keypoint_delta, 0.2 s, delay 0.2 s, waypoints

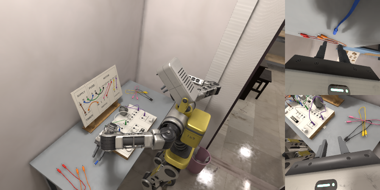R 301 943 1242, -71 66 -26, -34 -1 94, 36. L -170 1059 614, -37 61 -70, 88 0 -47, 36. Base. Camera 1960, 8 63 77, 99 -12 0

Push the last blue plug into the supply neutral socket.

R500500500 L501509500498501501499501502 B500500500
